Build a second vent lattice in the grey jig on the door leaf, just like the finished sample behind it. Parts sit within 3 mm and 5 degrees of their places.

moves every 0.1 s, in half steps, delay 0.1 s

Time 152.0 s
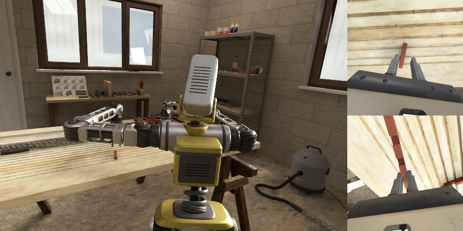C515 R494622570500600500477499597013e559574539 L425626535500600500596500527030e398581469

R520490474498528500500 L498502499
R514496482500520498500
R508498490500510498500
hold
hold
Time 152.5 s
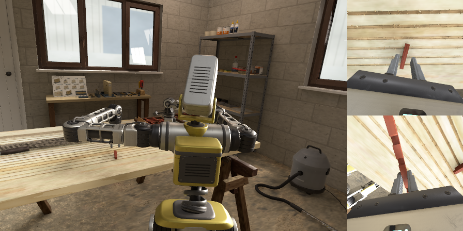C515 R498619565500600500499500600013e566572541 L424627535500600500596500529030e398581468

hold
L505522486
L508544475
L505550478
L501542489
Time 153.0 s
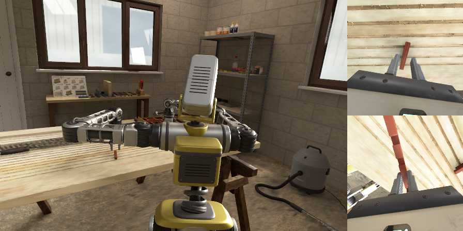C515 R498619565500600500499500600013e566572541 L425631532500600500596500529030e398581465

L501532498
L502524500
L500514500
hold
hold
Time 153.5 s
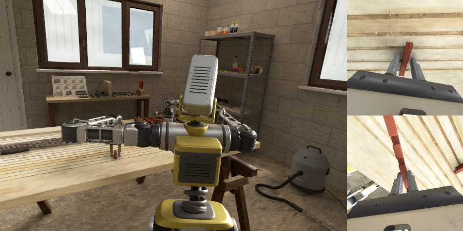C515 R498619565500600500499500600013e566572541 L426640531500600500596500529030e398581464

hold
L500498500500500500470
hold
hold
hold
R513498495 L500488500
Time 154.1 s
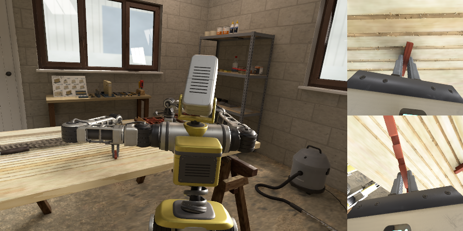C515 R498619565500600500499500600013e566572541 L426639531500600500596500529013e398581464

R536494487 L500468500
R562492476 L505442503
R584490467 L512420505
R599488459 L528414512
R603488458 L550424521
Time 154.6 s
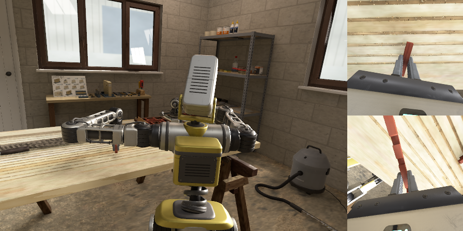C515 R511618560500600501499499600013e580572543 L427628531500600500596500529013e398581465

R603492458 L569446530
R603494458 L581472536
R603496458 L572490534e514488575
R603498458 L551498524e512488550
R603500458 L530500513
